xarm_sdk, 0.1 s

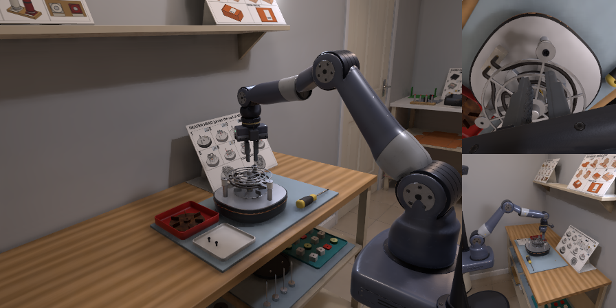R 641 -48 178, 1 0 -100, -56 -83 0, 18. Base. Camera -108 803 571, 67 -67 -31, -72 -69 -5
arm.set_servo_cartesian([640.8, -48.1, 178.5, -179.8, -0.3, -33.9])
arm.set_gripper_position(136)
base.move(0.0, 0.0, 0.0)

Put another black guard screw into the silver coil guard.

arm.set_servo_cartesian([624.0, -4.2, 182.3, -179.9, -0.3, -29.6])
base.move(0.0, 0.1, 0.0)
